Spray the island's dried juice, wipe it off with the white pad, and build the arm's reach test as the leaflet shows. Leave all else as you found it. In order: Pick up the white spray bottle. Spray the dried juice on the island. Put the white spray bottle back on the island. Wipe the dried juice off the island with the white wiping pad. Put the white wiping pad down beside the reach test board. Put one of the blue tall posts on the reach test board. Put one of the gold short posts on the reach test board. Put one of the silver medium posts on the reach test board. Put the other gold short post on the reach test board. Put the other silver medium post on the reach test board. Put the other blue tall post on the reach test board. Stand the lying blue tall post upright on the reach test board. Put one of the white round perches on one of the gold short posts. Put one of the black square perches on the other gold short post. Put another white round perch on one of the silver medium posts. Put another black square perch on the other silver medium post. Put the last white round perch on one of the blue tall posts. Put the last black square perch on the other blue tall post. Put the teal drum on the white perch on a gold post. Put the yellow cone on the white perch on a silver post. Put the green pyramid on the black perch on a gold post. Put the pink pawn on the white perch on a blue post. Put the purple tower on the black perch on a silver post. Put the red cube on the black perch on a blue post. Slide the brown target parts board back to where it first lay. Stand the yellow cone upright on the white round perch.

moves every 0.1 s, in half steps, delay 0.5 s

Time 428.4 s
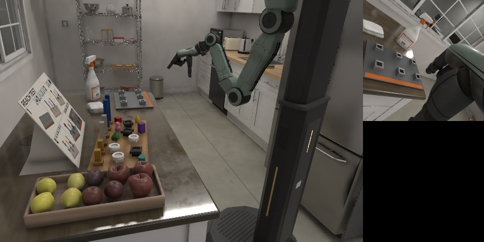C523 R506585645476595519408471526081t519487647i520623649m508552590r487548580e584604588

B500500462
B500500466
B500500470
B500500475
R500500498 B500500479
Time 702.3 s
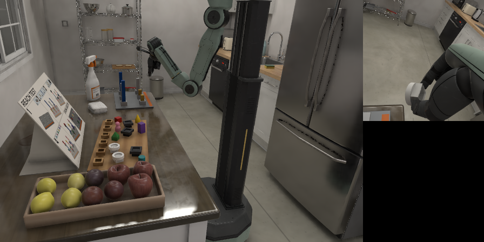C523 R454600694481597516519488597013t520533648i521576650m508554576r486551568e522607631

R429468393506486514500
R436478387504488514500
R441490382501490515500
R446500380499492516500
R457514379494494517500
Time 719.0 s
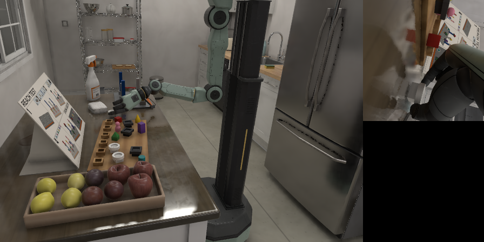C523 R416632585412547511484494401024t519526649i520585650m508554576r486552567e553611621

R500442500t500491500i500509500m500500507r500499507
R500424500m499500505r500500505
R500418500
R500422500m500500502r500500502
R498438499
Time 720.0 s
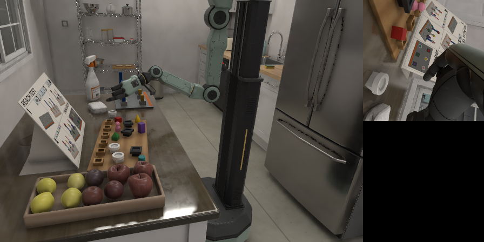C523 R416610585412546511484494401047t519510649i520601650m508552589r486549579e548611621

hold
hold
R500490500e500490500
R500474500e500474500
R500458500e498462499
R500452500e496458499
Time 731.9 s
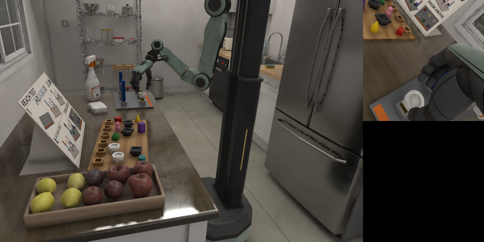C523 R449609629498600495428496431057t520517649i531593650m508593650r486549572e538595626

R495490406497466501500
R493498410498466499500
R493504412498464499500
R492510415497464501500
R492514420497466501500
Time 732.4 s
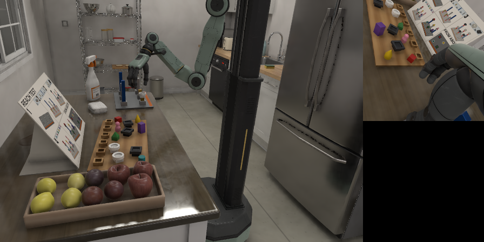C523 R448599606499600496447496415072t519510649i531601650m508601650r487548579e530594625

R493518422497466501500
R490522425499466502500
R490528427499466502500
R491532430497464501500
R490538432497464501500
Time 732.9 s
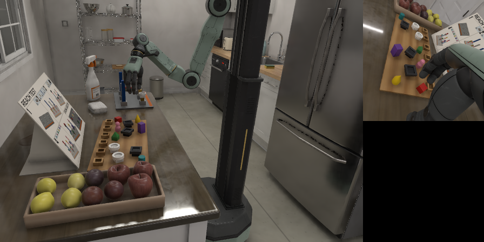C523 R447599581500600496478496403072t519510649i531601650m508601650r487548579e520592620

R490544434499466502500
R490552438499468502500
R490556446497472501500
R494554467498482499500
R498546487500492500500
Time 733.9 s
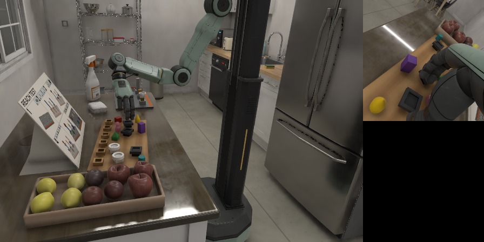C523 R442621548502600497536496407072t519510649i531601650m508601650r487548579e504584605

R500528500497502501500t500505500i500495500m500495500
R500532500t500505500m500495500
R500528500t500505500i500495500m500495500
R500518500t500504500i500495500m500495500
Rt500504500i500495500m500495500
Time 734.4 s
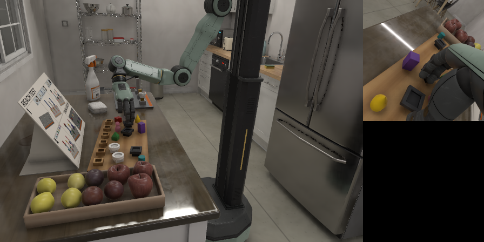C523 R442623547501600497536496407072t519510649i531601650m508601650r487548579e504584605

Rt500504500i500495500m500495500
Rt500504500i500495500m500495500
Rt500504500i500494500m500495500
Rt500504500i500494500m500495500
Rt500504500i500494500m500495500
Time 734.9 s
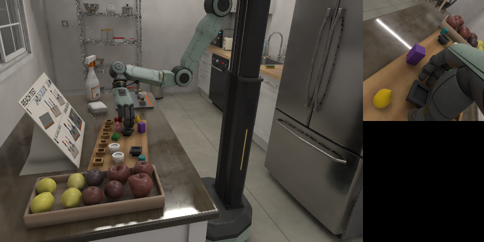C523 R442630547501600496535495407057t520517649i531594650m508594650r487548579e505585605

Rt500504500i500494500m500495500
Rt500499500i500499500m500495500
Rt500505499i500498499m500498499
Rt501511498i499496498m500497498r500500497
Rt501517497i499493498m500496498r500500496
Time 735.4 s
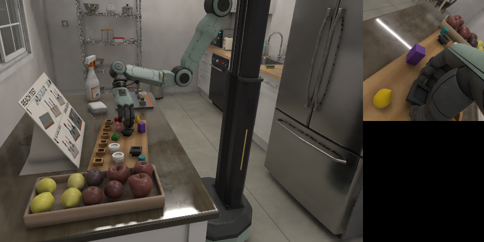C523 R442630547501600496535495407043t520523649i531585650m508586650r487548579e506585605

Rt501515498m500495498
Rm500494498r500500497
R499496502r500500497
R499474502r500500497
R500452506500504500500r500501497
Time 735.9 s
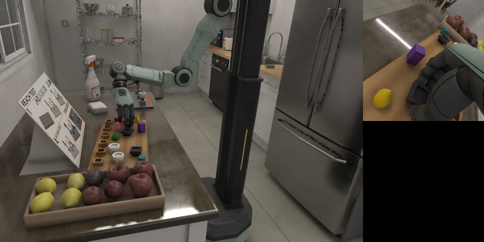C523 R442630547501600496535496407040t520524648i531583650m508583650r487548578e506585605

R502434528500516500500r500501497
R502428551500526500500
R503434564500532500500r500501497
R501448568501536498500
R501460570501536498500
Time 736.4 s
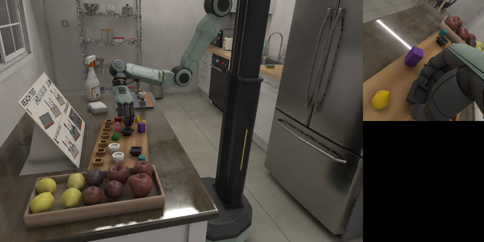C523 R441626548501600495535495406039t520525649i531583650m508583649r487548573e505585605

R501466570501536498500r500502499
R500468571501536498500
R500472573503536499500
R501476574503536499500
R501478576501536498500
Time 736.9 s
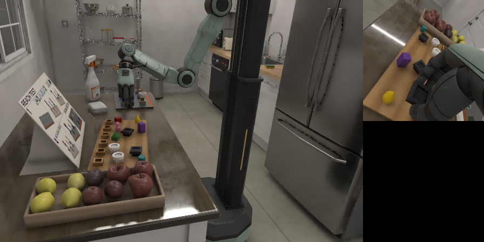C523 R442609563499600495507495400039t520525649i531583650m508583649r486550568e511588612

R500482578501536498500
R500484578502536501500
R500486580502536501500
R499488582503536499500
R498492584503536499500
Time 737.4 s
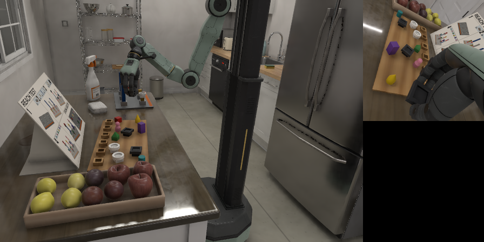C523 R442601583498600496472495404039t520525649i531583650m508583649r486552567e518591619

R500494586503536499500
R499496588503536499500
R498500590502536501500
R497504594502536501500
R498510596503536499500
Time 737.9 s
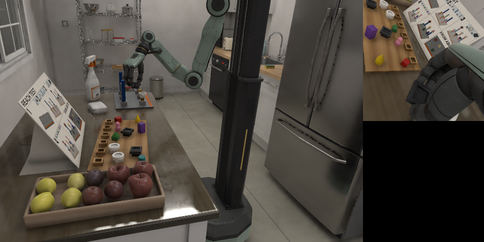C523 R442596606497600496441495419039t520525649i531583650m509583649r486552567e525593624

R498518598503536499500
R497526600502536501500
R497538594502532501500
R497550581503528499500
R499552550503518499500
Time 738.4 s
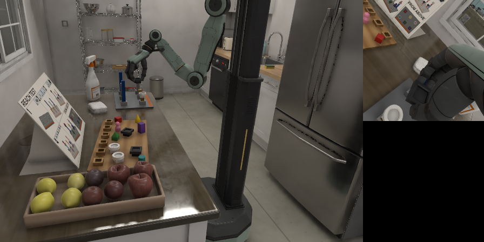C523 R442596631496600497417495445039t520525649i531583650m509583649r486552567e529594628

R500546521
R499528504502502501500
R500510500
hold
hold
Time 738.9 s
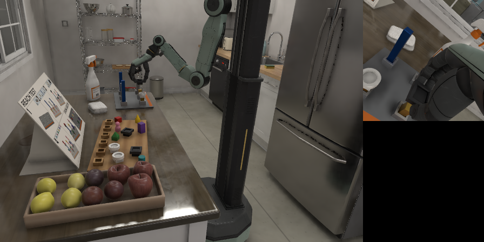C523 R442606655496600498404496472039t520525649i531583650m509583649r486552568e533594631

hold
R498508499502502501500
R499514497
R501516498
R500514500
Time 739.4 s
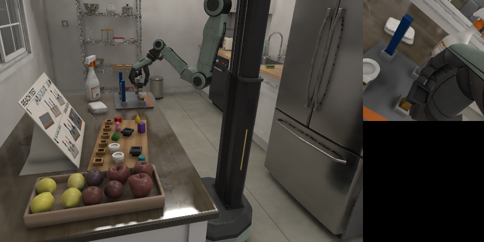C523 R442611657496600499404496473039t520525649i531583650m509583649r486552567e536595629

R500514500
R500516500
R500516500
R500512500
R500506500
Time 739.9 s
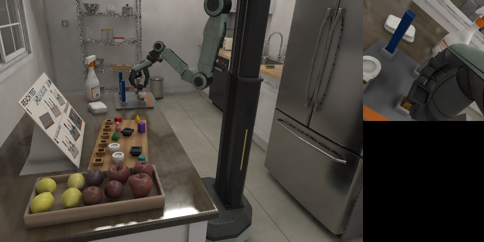C523 R442614657496600500403496474039t520525649i531583650m509583649r486552567e537595628

R500502500
hold
hold
R500502500t501507499i500497500m500497500
Rt501500500i500499500m500499500
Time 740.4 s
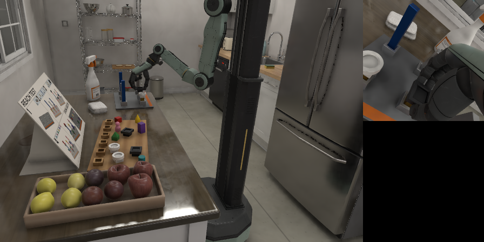C523 R442618657496600500403496474039t520525649i531583650m509583649r486552568e539595627

Rt500499500i500501500m500501500
hold
Rt500499500i500501500m500501500
R500496500i500501500m500501500
R500474500t500495500i500505500m500505500r500500501
R501452498t500493500i500509500m500509500r500498505
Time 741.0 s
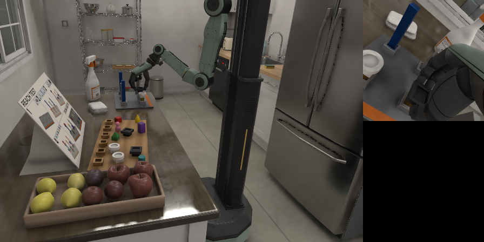C523 R442618657496600500403496474041t520523649i531584650m509584650r486552567e539595627

R502438486t500491500i500512500m500512500r500497508
R503434472500498500500t500491500i500512500m500512500r500497508
R506440443500494500500t500495500r500499506
R508450416500492500500r500500504
R508464402500490500500
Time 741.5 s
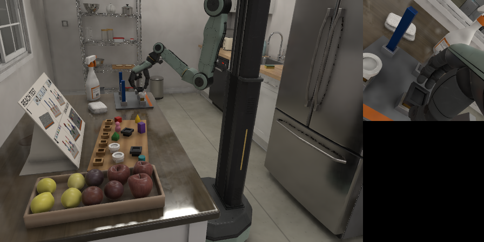C523 R442614657496600500403496474049t520520649i531588650m509588650r486552568e538595628

R510474398499488497500
R508480396498488499500
R506484395498488499500
R506488395498486499500
R506492395498486499500
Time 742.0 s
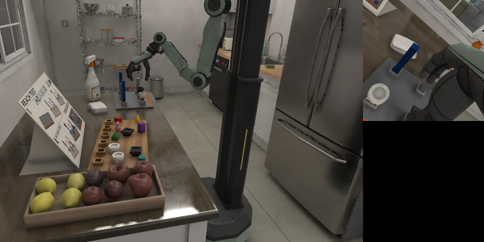C523 R443598642495600501405496470071t520511649i531601650m509602650r487549579e535595628

R507494393498486499500
R506496395497484501500
R505498394496484501500
R503498394496484499500
R503500394498484499500
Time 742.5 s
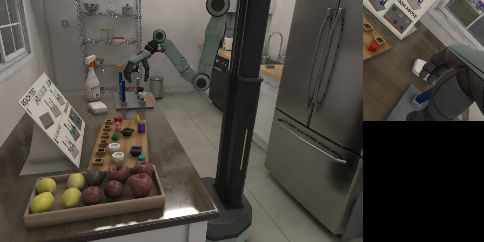C523 R445594612496600500409497459072t520511649i531601650m509602650r487549579e536595623

R503504394497484501500
R503504394497482501500
R503506394498482499500
R503508394498482499500
R501508393497482501500
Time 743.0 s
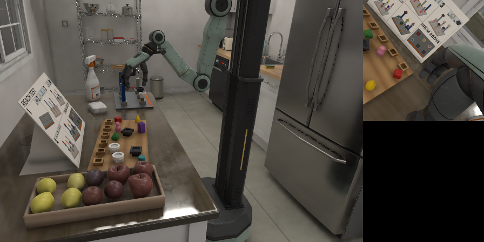C523 R447593583497600499416497446072t520511649i531601650m509602650r487549579e533595618

R500510395497482501500
R500512395498480499500
R501512393498480499500
R498514394497480501500
R498516394497478501500
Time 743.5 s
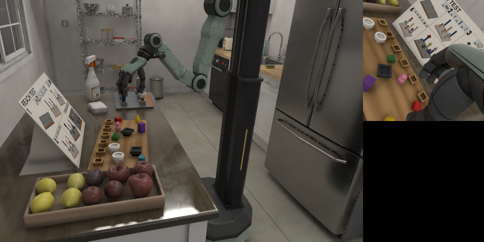C523 R448594553497600499426497433072t520511649i531601650m509602650r487549579e527593610

R498518394496478501500
R498520396496478501500
R498522396498478499500
R496526396498478499500
R495530398497478501500
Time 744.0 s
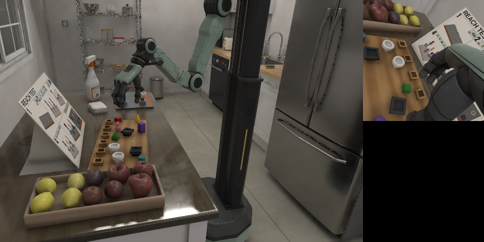C523 R448598523497600499440497420072t520511649i531601650m509602650r487549579e520589598

R496534402497478501500
R496538408496480501500
R494544420496482501500
R494550433497484501500
R495552450497488501500
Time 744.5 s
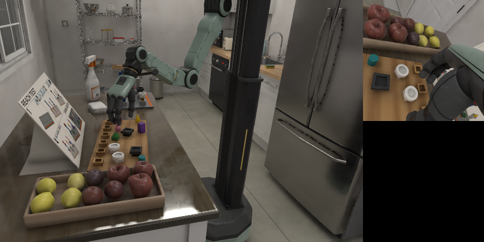C523 R447604494499600498459498409072t520511649i531601650m509602650r487549579e512581583

R496552473
R496538492497498503500
R497518501
hold
R497500501498500499500
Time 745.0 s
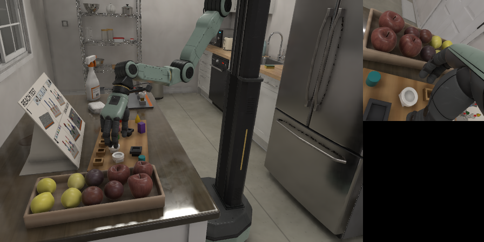C523 R447616471500600498475498403072t520511649i531601650m509602650r487549579e505570569

hold
hold
hold
hold
R499500502
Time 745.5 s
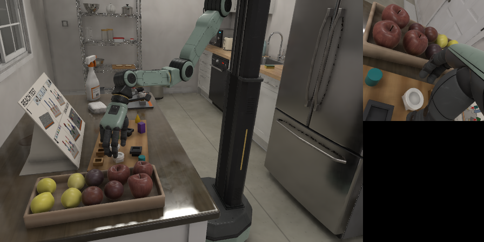C523 R446623469499600497477496403072t520511649i531601650m509602650r487549579e504568567

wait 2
R498514499t500502500i500498500m500498500
R498528499t500505500i500495500m500495500
R500532500i500495500
R500528500498502499500t500504500i500495500m500495500
R500518500t500504500i500495500m500495500
R500506500500500500500i500495500m500495500
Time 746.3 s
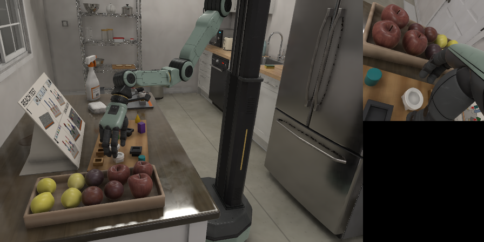C523 R446623469499600496477496403072t520511649i531601650m509602650r487549579e504568567

Rt499504500i500495500m500495500
Rt499504500i500495500m500495500
Rt500504500i500495500m500495500
Rt500504500i500495500m500495500
Rt500505500i500495500m500495500
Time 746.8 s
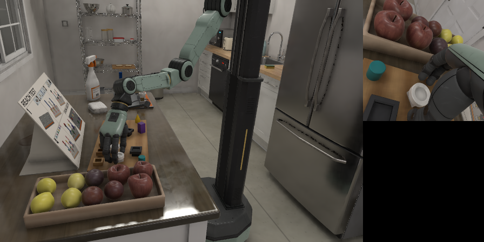C523 R446630469499600496477496403059t520517649i531594650m509595650r487549579e504568567

Rt500505500i500495500m500495500
Rt500505500i500495500m500495500
Rt500500499i500499500m500495500
Rt500502500i500499500m500499500
Rt501508499i499497499m499498499r500500499
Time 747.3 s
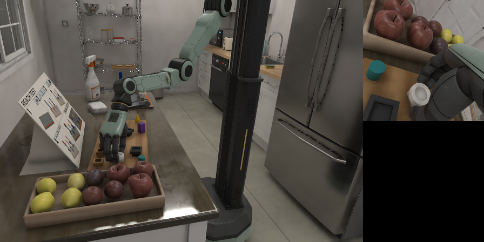C523 R446630468499600496477496403045t520522649i531586650m509587650r487549579e504568567

Rt501514498i499494499m499497498r500500496
Rt501512498m500496498
R499496502i499493499m500495499r500500497
R501474504r500500497
R499452508500502500500t500511498r500500497
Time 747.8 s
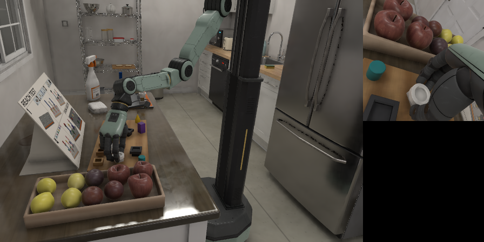C523 R446630468499600496477496403038t519524649i531583650m509581650r487549579e504568567

R497440528500508500500t500513498i499493498m500494498r500501497
R495436549500512500500t501514497i499492498r500501497
R494436563500514500500t501515497m500493498r500501497
R492440577503518499500r500501497
R489446587503522499500r500501497
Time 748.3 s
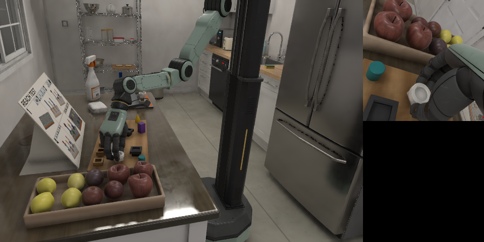C523 R446628469499600496477496403036t520527649i531582650m508581650r487549574e504568568

R486450594503524499500
R487454599503524499500
R487456601503524499500
R486460603503526499500
R486464603503528499500
